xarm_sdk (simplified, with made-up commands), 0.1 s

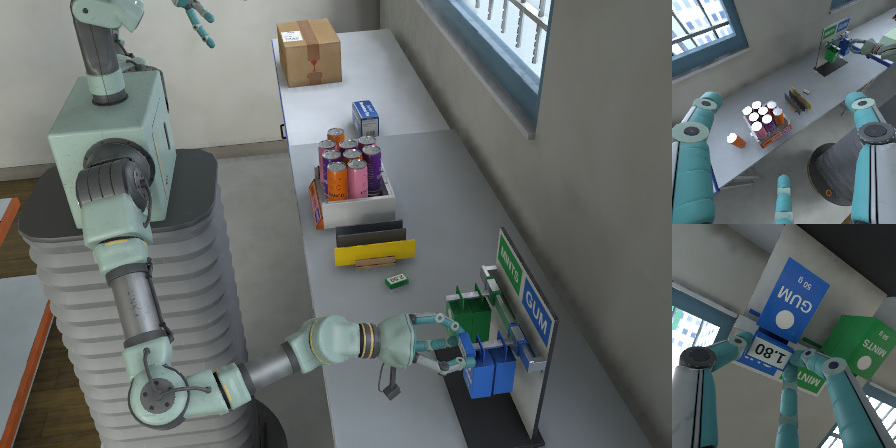R 616 -426 202, 98 3 -20, -3 100 1, 34, tips 0 -47 148, 7 12 147, -6 13 147. L 229 377 549, 70 -42 -58, -26 -90 34, 142, tips 0 82 147, 71 -41 147, -71 -41 147. Base. Camera 345 -1238 1047, 7 82 -57, 99 -11 -4
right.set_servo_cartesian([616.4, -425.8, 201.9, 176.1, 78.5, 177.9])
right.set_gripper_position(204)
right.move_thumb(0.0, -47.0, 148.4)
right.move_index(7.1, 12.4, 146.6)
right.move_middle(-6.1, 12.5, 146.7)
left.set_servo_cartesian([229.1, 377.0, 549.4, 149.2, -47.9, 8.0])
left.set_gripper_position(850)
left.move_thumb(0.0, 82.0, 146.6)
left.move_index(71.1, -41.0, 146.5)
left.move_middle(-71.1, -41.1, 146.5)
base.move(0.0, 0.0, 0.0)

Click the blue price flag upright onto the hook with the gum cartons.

right.set_servo_cartesian([614.6, -425.8, 201.6, 176.3, 78.4, 178.1])
right.set_gripper_position(399)
right.move_thumb(0.0, -79.3, 142.9)
right.move_index(17.0, 17.8, 146.1)
right.move_middle(-16.0, 17.4, 145.7)
left.set_servo_cartesian([228.7, 377.2, 549.5, 149.3, -47.9, 8.0])
base.move(-0.2, 0.0, 0.0)
